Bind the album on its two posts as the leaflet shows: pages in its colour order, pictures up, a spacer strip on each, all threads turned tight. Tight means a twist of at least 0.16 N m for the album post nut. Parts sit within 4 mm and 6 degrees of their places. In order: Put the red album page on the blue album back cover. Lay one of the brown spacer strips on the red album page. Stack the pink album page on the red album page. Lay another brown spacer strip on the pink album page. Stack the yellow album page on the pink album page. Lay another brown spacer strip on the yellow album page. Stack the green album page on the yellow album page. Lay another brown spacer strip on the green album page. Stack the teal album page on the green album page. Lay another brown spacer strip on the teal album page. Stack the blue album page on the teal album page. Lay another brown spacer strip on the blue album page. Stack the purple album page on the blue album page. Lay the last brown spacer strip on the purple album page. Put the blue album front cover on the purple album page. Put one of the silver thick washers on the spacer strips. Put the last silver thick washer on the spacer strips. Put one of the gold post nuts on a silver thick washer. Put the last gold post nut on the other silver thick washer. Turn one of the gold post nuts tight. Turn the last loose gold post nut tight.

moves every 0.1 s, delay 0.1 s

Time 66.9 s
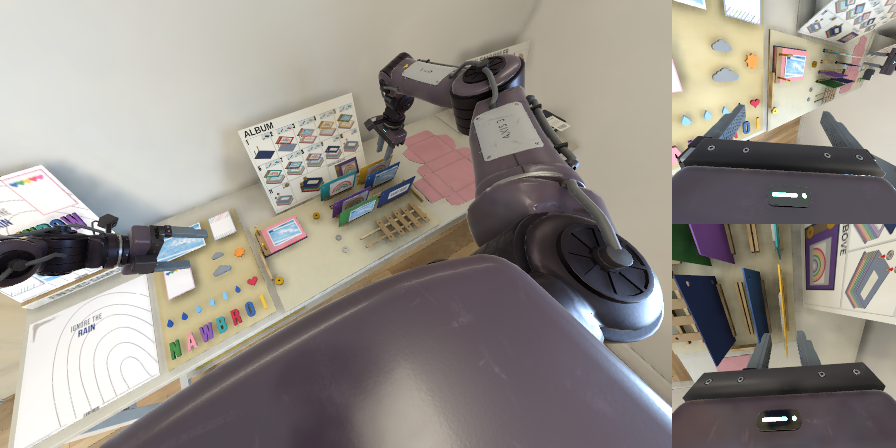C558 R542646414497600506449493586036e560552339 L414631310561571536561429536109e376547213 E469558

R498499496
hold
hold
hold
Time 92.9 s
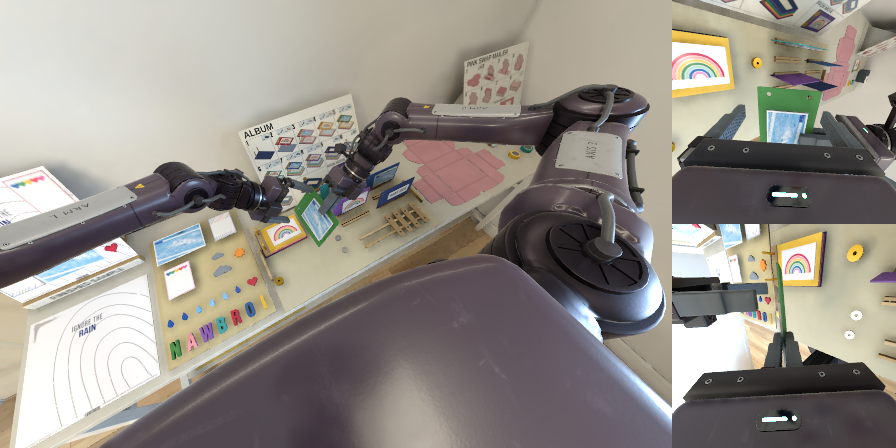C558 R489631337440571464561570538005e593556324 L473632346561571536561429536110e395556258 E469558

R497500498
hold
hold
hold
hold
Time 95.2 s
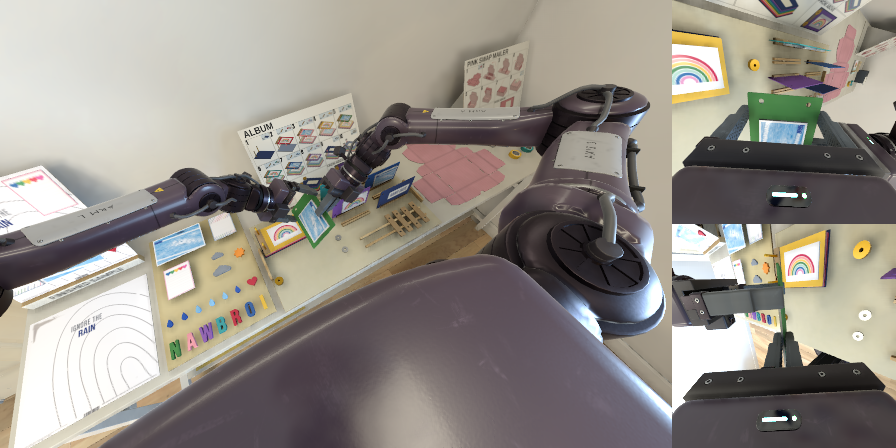C558 R488631337439571464561571536015e592555324 L477636348562569537560428535099e398559261 E469558

hold
hold
R501498499
R505493501
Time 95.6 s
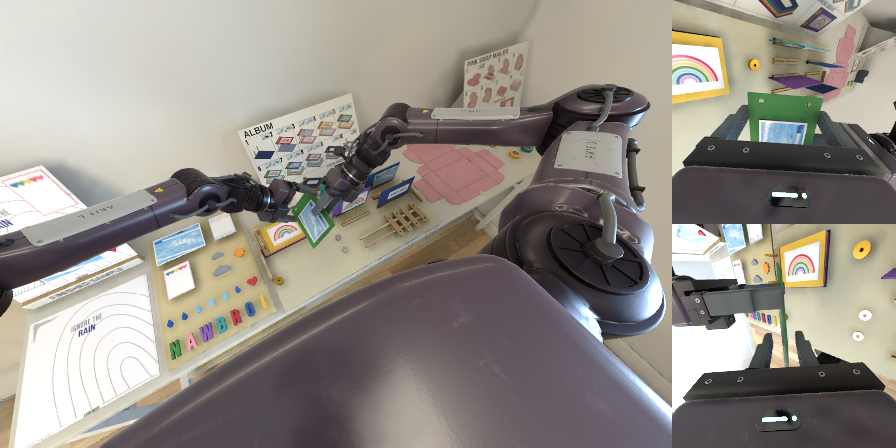C558 R488631337439571464561571536032e593555324 L477636348562569537560428535099e398559261 E469558

R512487505501500500500 L500500498499499500500
R523481509503496499500 L497501498497495501500
R533480511505491498500 L492503498495490502500
R535493509509484497500 L486506498490482503500
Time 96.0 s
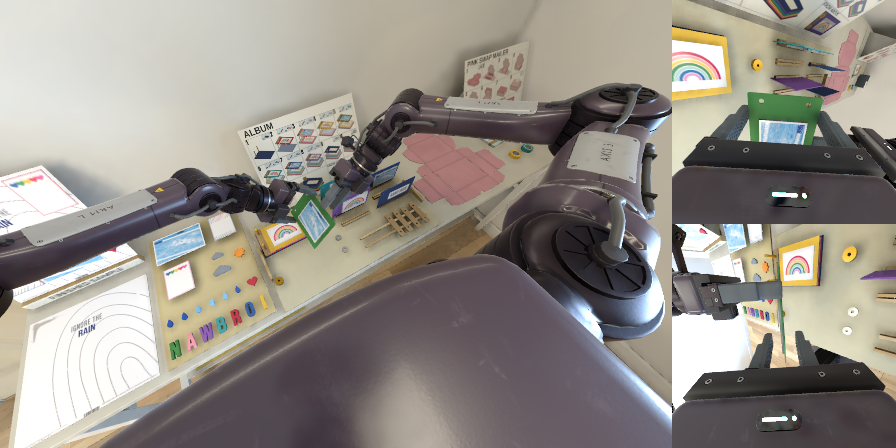C558 R497624341442573463559568543032e597553321 L475637348558572538558431543099e398559261 E469558

R535507505512478497540 L481509497485475504500
R534514503514475496540 L477510497483471505500
R534516503514474495540 L476510496483470505500
R534516504514474495540 L476510495483470505500
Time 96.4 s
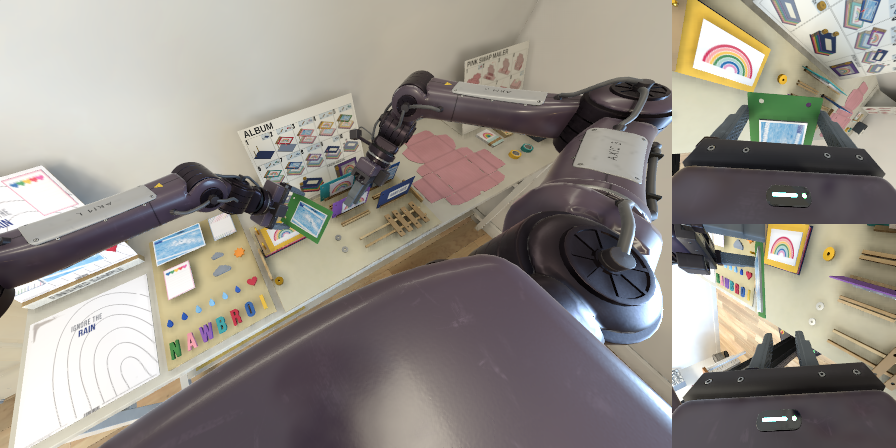C558 R511628344457582461544556570032e596552321 L467641347540583540539446574099e398559261 E469558

R535515504515474496540 L477510495482470505500e516498513
R535514504515474496540 L478510494482469505500e520498516
R534515504515474495540 L478510493482469505500e522500516
R534515505514475495538 L478510492482470505500e526502518
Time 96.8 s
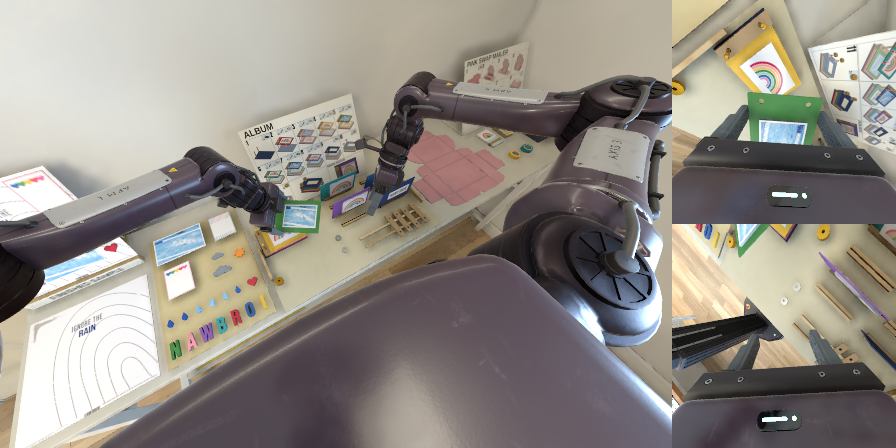C558 R528635347479593469510534594072e596551321 L456647345515595526496474597099e406558268 E469558

R533513506514475496500 L478509493482470505500
R533514506515475496500 L479510492483471505500
R533514506515475496500 L482511492485474504500e534501517
R532514506514475496500 L487514493490483503500e528501512
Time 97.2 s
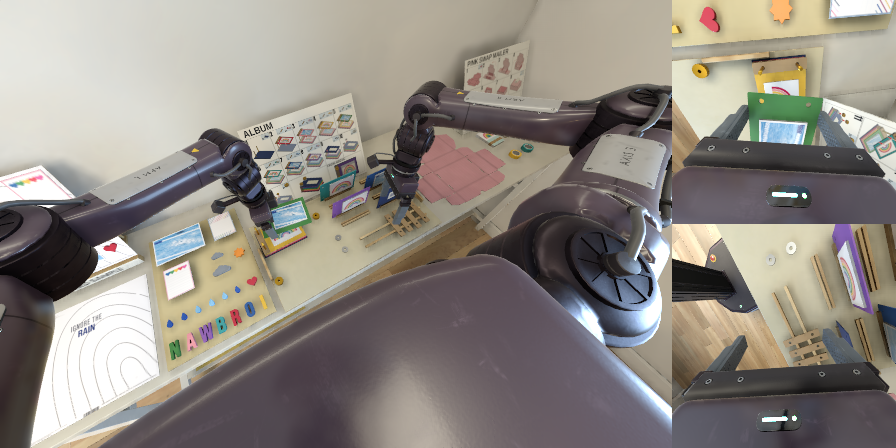C558 R543642350493599485475513596110e602552315 L447652342502600504455497589099e418559274 E469558

R530518506514476496500 L492515496496492502500
R520531507510483497500 L496513496
R509540508506490498500 L497508497
R502535506503495499500 L498504499500500500500
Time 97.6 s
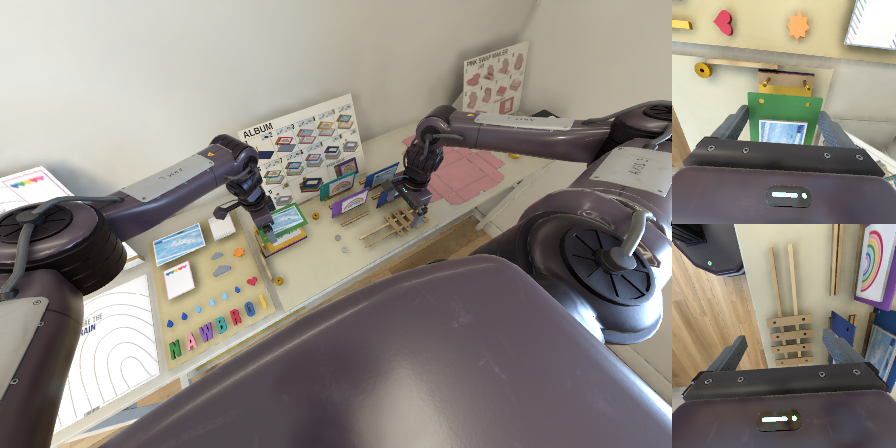C558 R552655354499600499450501587110e604554313 L444658341500600500449500586099e421562276 E469558

R498523504 L499502499
R498511501
hold
hold
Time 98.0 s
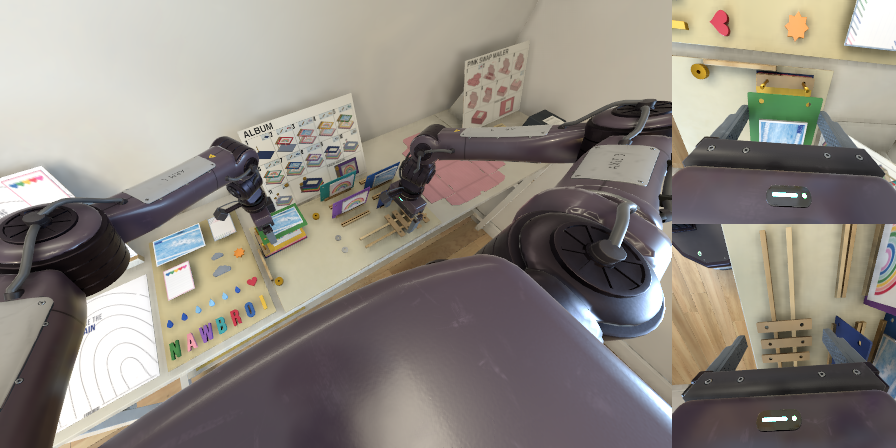C559 R552662355500600499449500586110e602555315 L445658341500600499449500586099e422562276 E469558

hold
hold
hold
hold
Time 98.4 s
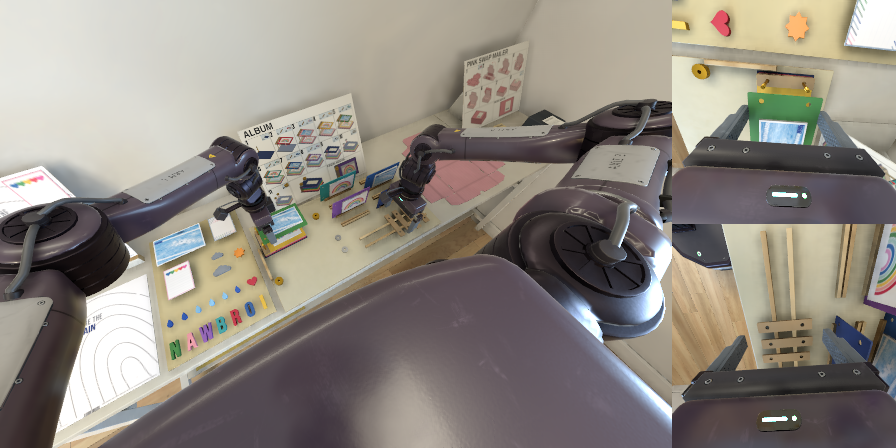C558 R551662355499600500449500586110e602555315 L444658341500600500449500586099e422562276 E469558

R499499500
hold
hold
hold
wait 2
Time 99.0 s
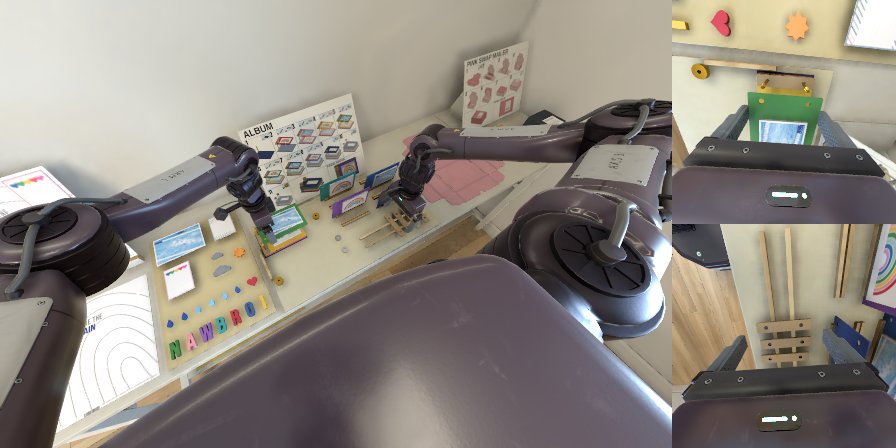C558 R551662356499600500449500586110e602555315 L445658341500600500449500586099e422562276 E469558

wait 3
L497500496
L494501494
L492501494501499499500
L493502494
L496503495
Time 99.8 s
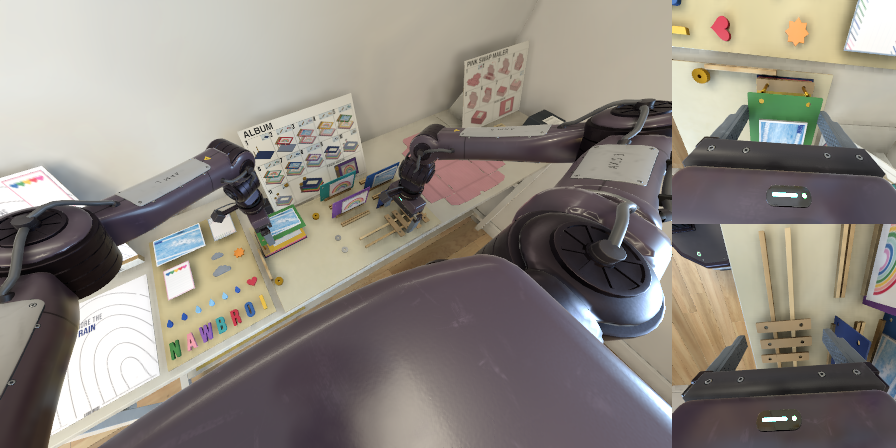C558 R551662356499600500449500586110e602555315 L442659340500600500448500586099e418563274 E469558

L498503496
hold
hold
hold
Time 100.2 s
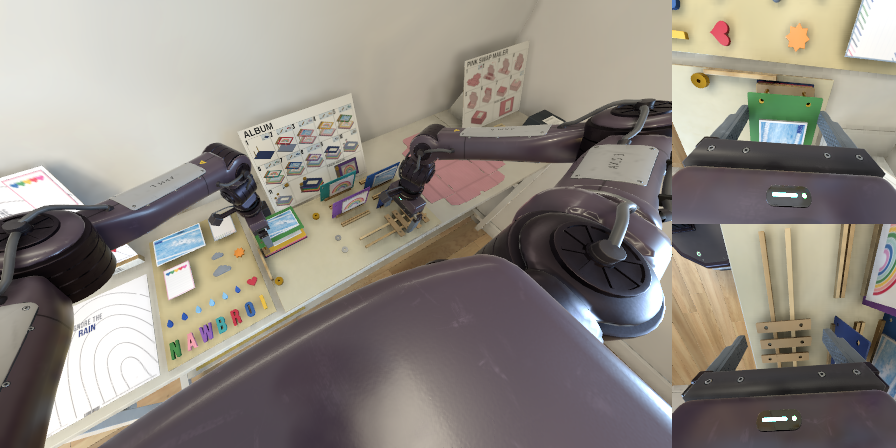C558 R551662356499600500449500586110e602555315 L441660339500600500448500586099e418563274 E469558

R500505498e496498507 L499500499
R500512499 L499502499
R501519500 L500504498
R501524498 L500505499
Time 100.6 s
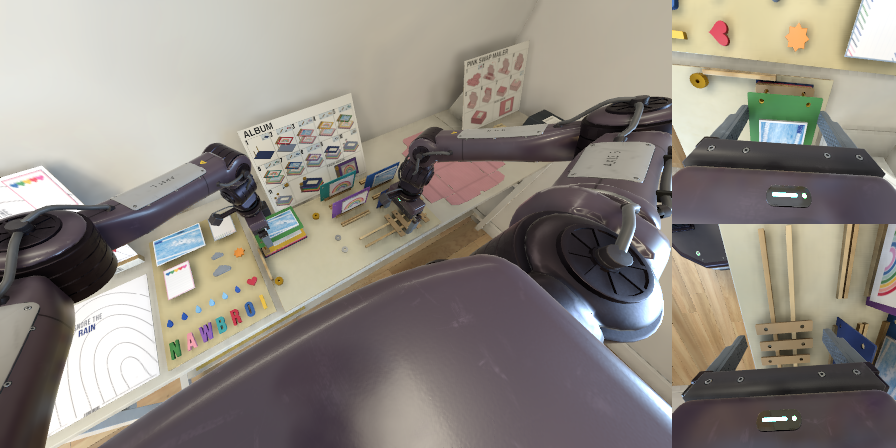C558 R551666356500600500449500586110e600555318 L441661339500600500448500586099e418564274 E469558

R500521499 L500511499
R500515498 L500518498
R500507498 L500521498
R499501499501500500478 L500519498501500500511
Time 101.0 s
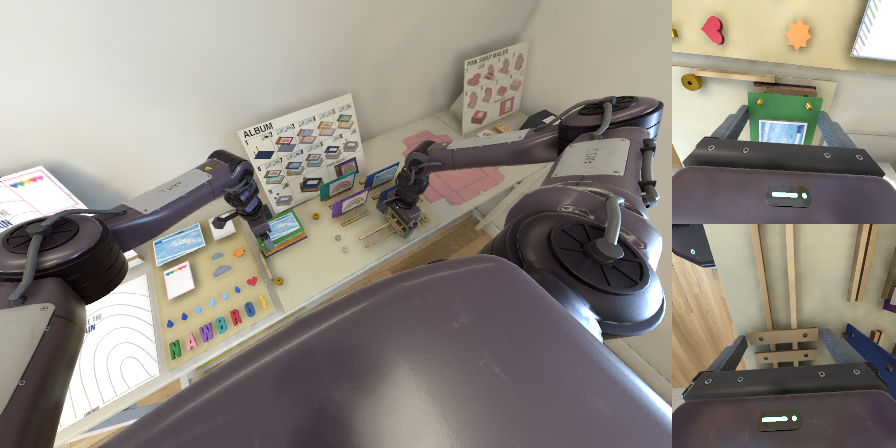C559 R552675356500600499449500586110e597556320 L441667339500600500448500586099e421568274 E469558

L500511498
R500498498 L499503498
hold
hold
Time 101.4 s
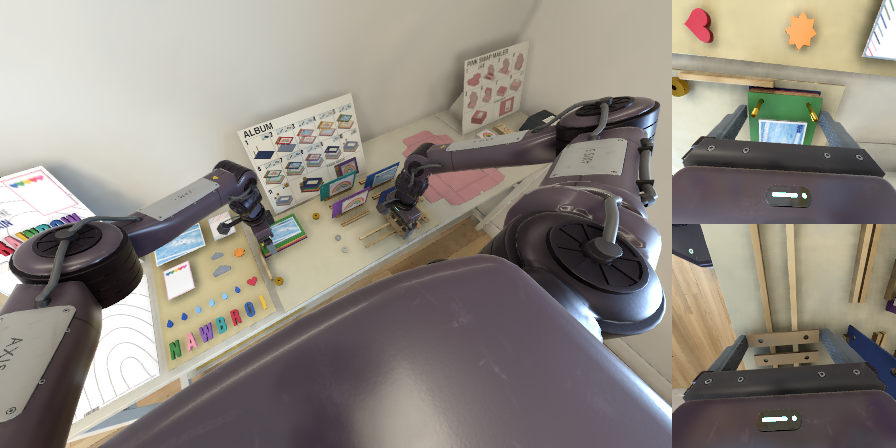C558 R552675356500600500449500586100e597556320 L441672339500600501448500586110e422570274 E469558

hold
R500498499 L500497498
R500490499 L500490498
R499479499 L499481498500501500500
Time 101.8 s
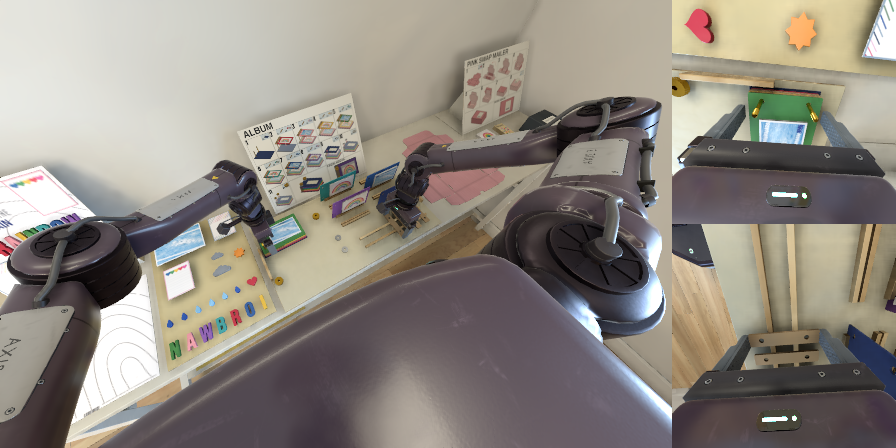C559 R552673356499600500449500586099e598556319 L441670339500600501448500586110e421569274 E469558

R499461498 L496468495502505499500
R496448497 L492460492505509499500
R480451493 L487466488509516498500
R462461489 L483477484512522496500e453480468
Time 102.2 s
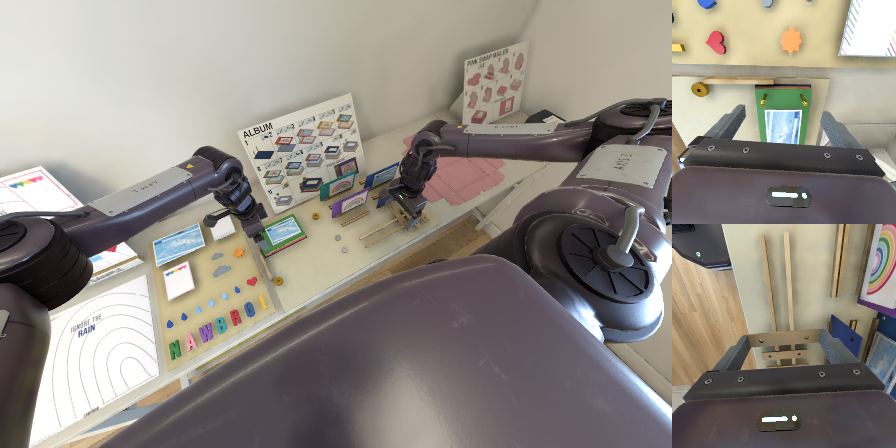C558 R550656355499600501449499586099e602554314 L439657338502600506458495590110e412562271 E469558

R447478487 L481483483514525496500
R439492486 L481485483515526496500
R438499484 L482485483514526496500
R438499483 L484484483514525496500
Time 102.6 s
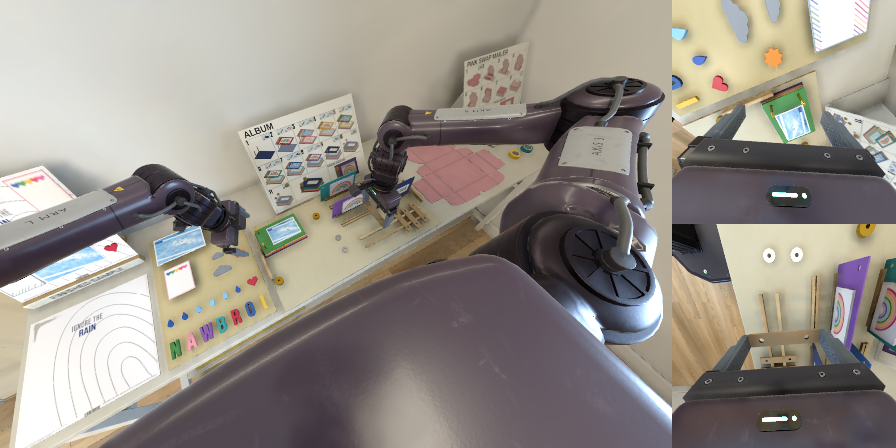C558 R527649350500600500449500586099e593552324 L431650331513596525493476597110e392555255 E469558

R438499483 L484483482514525496500
R439499483e444501526 L483483481514525496500
R438498484e441500522 L483484481514525495500
R438498484e438503516 L483484481515526496500
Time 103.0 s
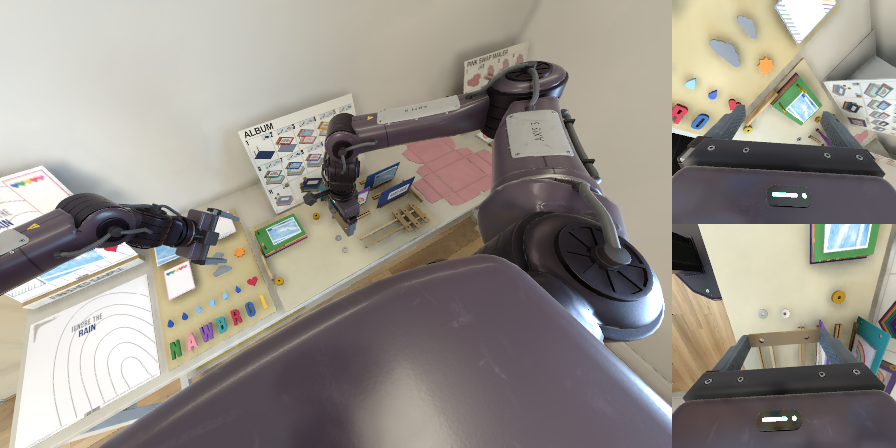C558 R496649342500600500449500586099e565552338 L424642322533587537531453583110e379552230 E469558

R438499484e437505510 L483484480515526496500
R439499485e436504505 L484483481514525496500
R439499484500499500500e435501498 L485483481513524496500
R439499484e434495493 L487485482513523497500
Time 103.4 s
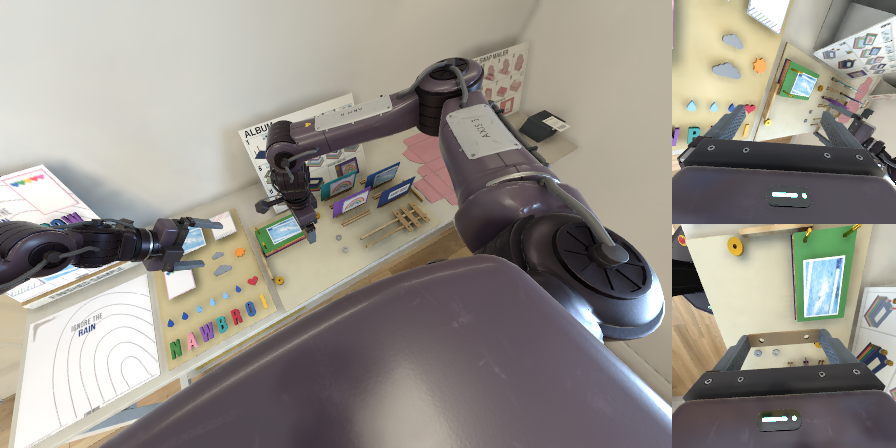C558 R469648335501600500449501586099e538553340 L417635314552576539554435554110e376550216 E469558

R439499485e435493485 L490489486510517498500
R441500487e438492480 L494493491506510498500
R449508496e447502477 L498496496502505499500e500500503
R460515506e457512477 Le501499506
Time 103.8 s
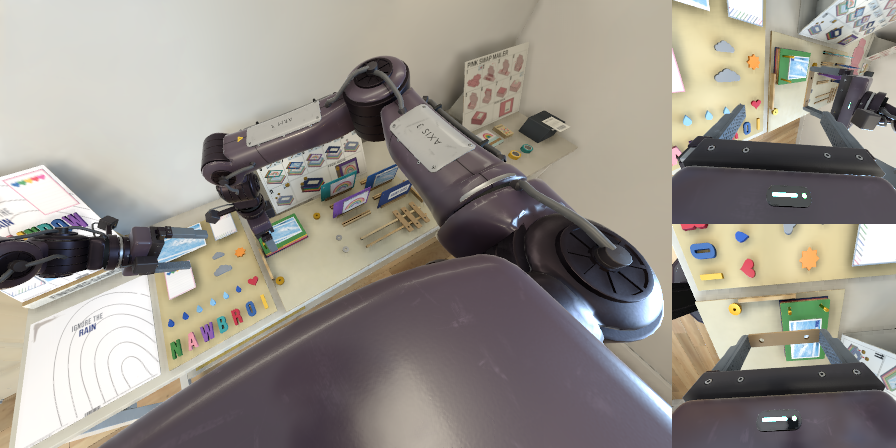C558 R444650331501600500448501586099e512551332 L413631310561570536560429536110e376549213 E469558

R477517511
R490514512
R498509509
R500504504
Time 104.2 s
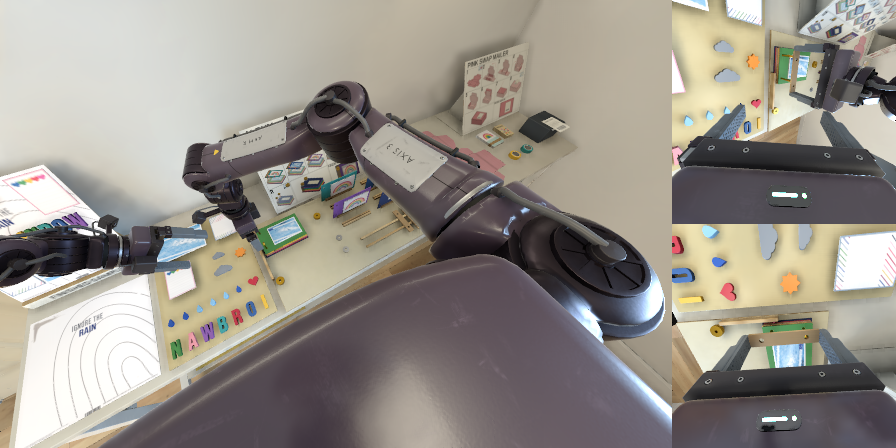C558 R436656335500600500448500586099e503556327 L414632310561571536561429536110e376549213 E469558

R501502502
hold
hold
R502500499
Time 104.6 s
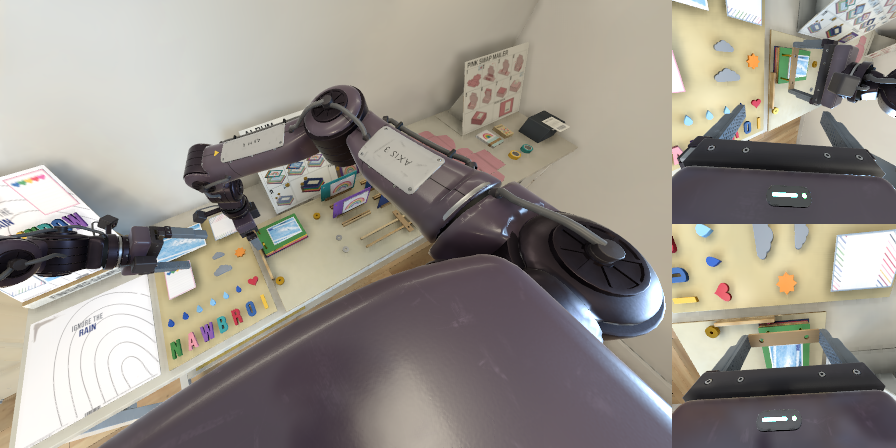C558 R435657336500600500448500586099e503557326 L413632310561571536561429536110e376549213 E469558

hold
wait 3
R503499500 L502499500
R504499500 L503499500
R504499499
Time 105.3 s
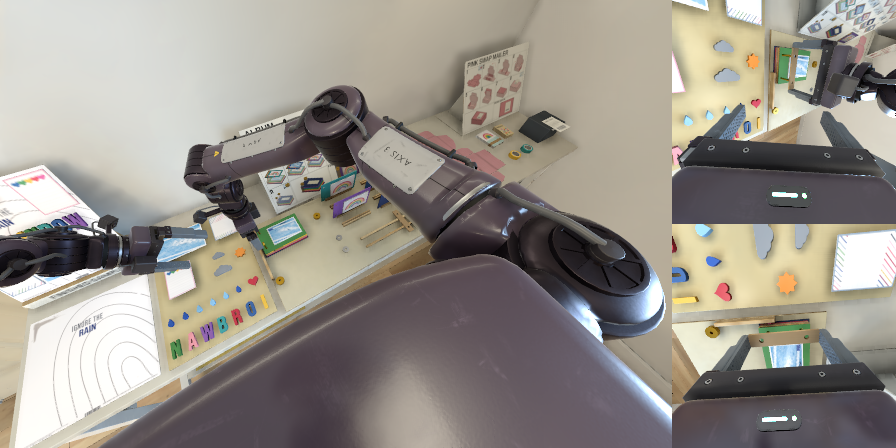C558 R436657336500600500448500586099e503557327 L414632310561571536561429536110e376549214 E469558

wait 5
L502499500
hold
hold
R504501502
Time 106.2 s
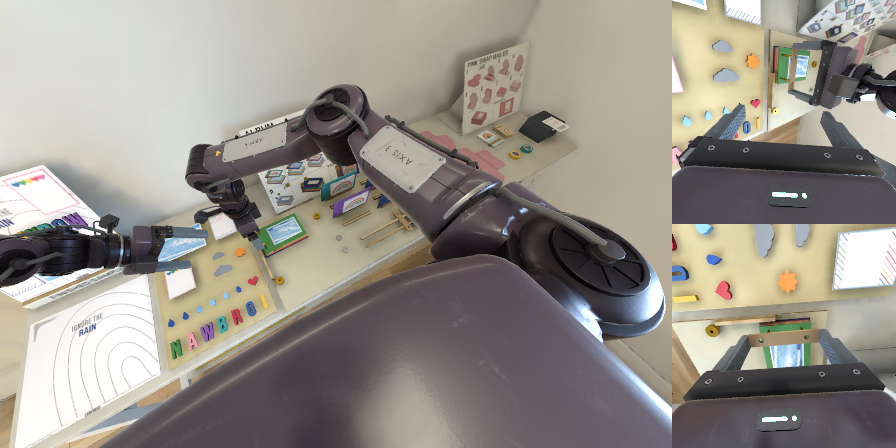C558 R436657336500600500448500586099e504557327 L414632310561571536561429536110e376549214 E469558

R507502503
R508503503
R507504503
R505504502
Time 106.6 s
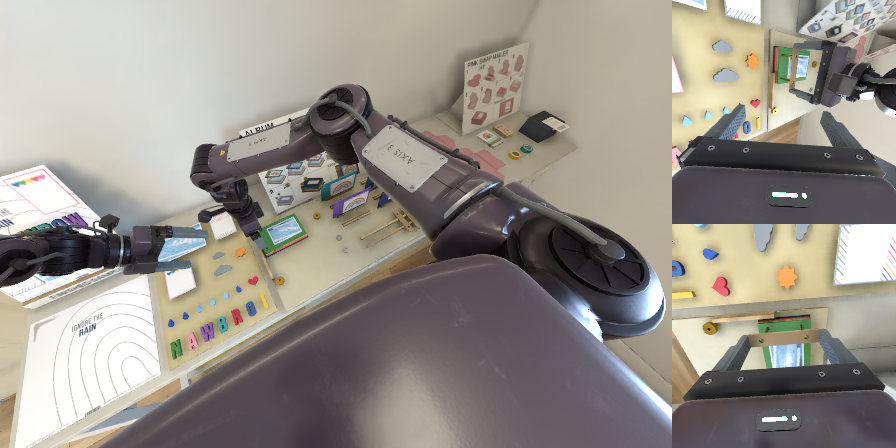C558 R438659337500600500448500586099e505557328 L414632310561571536561429536110e376549214 E469558

R503503501
R502502500
R502503499
R502504499
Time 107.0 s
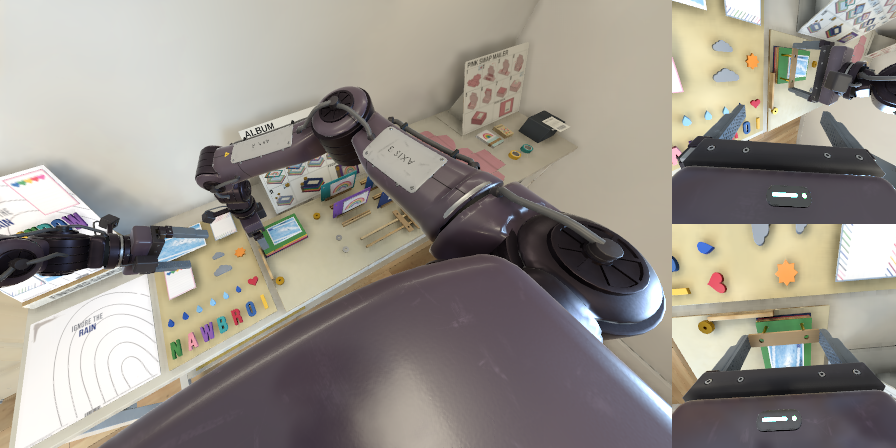C558 R439660338500600500448500586099e505558328 L414632310561571536561429536110e376549214 E469558

R502506500
R501511500
R501516499
R501518499
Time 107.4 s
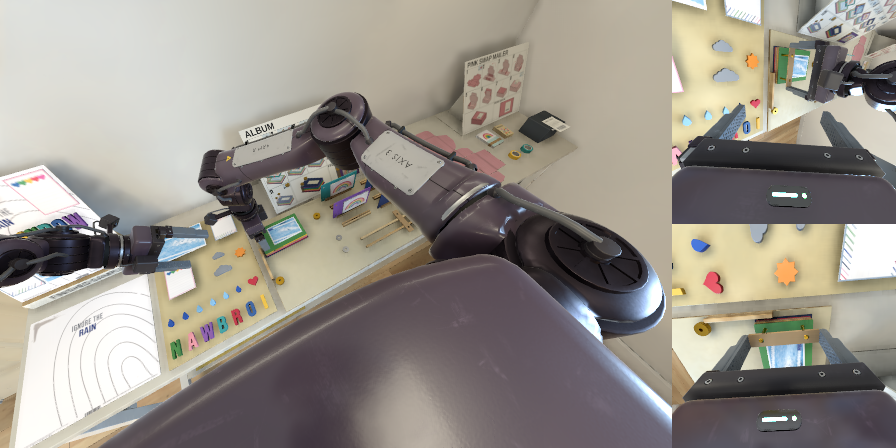C558 R439664338501600500448500586099e505560327 L414632310561571536561429536110e376549214 E469558

R502517499500500501511
R502510499
R502503499
hold
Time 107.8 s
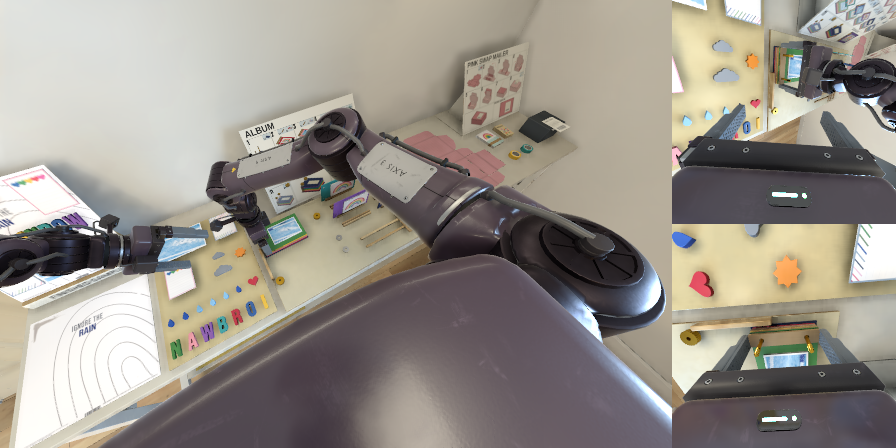C558 R439671337500600500448500586109e504565326 L414632310561571536561429536110e376549214 E469558

hold
hold
R502490500
R503479500
R506464502
